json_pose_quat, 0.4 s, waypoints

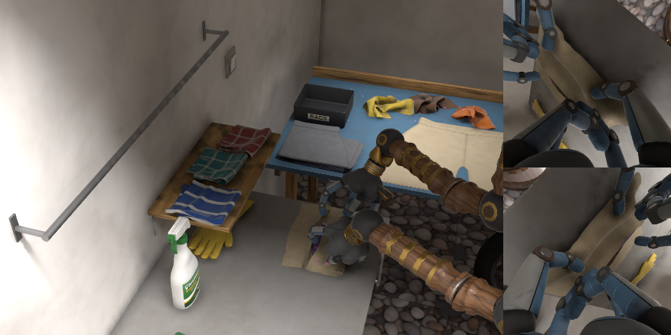R 494 -248 946, 37 37 -85, 92 0 39, 60, tips 0 -20 161, -26 0 109, 0 60 179, 16 0 140. L 492 -118 942, 36 -46 -81, -91 1 -41, 65, tips 0 25 173, -27 0 110, 0 -60 179, 15 0 140. Base. Camera 279 1205 2206, 27 -76 -59, -95 -32 -1
{"right": {"position": [0.494, -0.248, 0.946], "rotation": [0.008, 0.653, 0.707, 0.272], "gripper": 0.060, "thumb": [0.000, -0.020, 0.161], "index": [-0.026, 0.000, 0.109], "middle": [0.000, 0.060, 0.179], "ring": [0.016, 0.000, 0.140]}, "left": {"position": [0.492, -0.118, 0.942], "rotation": [0.019, 0.635, -0.709, 0.304], "gripper": 0.065, "thumb": [0.000, 0.025, 0.173], "index": [-0.027, 0.000, 0.110], "middle": [0.000, -0.060, 0.179], "ring": [0.015, 0.000, 0.140]}, "base": [0.000, 0.000, 0.000]}

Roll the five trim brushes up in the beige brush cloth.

{"right": {"position": [0.505, -0.249, 0.946], "rotation": [0.010, 0.653, 0.706, 0.273], "gripper": 0.065, "thumb": [0.000, -0.025, 0.165], "index": [-0.025, 0.000, 0.113], "ring": [0.023, 0.000, 0.130]}, "left": {"position": [0.501, -0.119, 0.940], "rotation": [0.022, 0.638, -0.709, 0.300], "index": [-0.026, 0.000, 0.114], "ring": [0.021, 0.000, 0.129]}}
